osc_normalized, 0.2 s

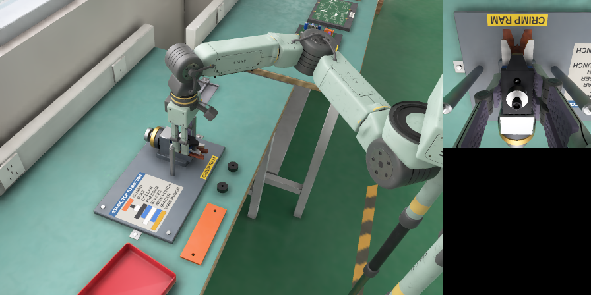R 729 60 79, 0 0 -100, -10 99 0, 33. Base. Camera 344 685 806, 28 -64 -71, -89 -46 6

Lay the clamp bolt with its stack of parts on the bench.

[0.000, 0.000, 0.073, 0.000, 0.000, 0.000, 0.57, 0.000, 0.000, 0.000]
